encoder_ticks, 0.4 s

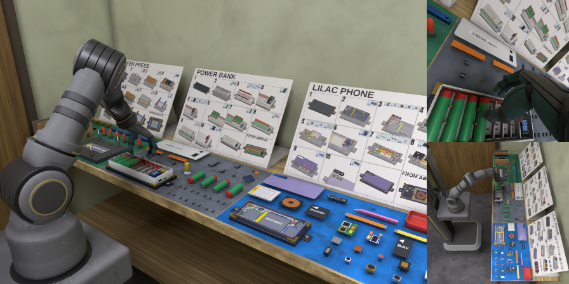R joints 4 37 50 98 -64 62 101, 481 211 51, -15 8 -99, 85 -49 -17, 40, tips 13 13 105, 18 65 106, 4 66 105. Torso joints 488. Base. Camera -184 -594 494, 74 57 -37, 60 -80 -2
2099,2475,2611,3159,1325,2755,3200,40,13,13,105,18,65,106,4,66,105,488,0,0,2048

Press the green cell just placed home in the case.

2118,2495,2608,3177,1298,2692,3136,40,13,13,105,18,64,106,4,66,105,488,0,0,2048
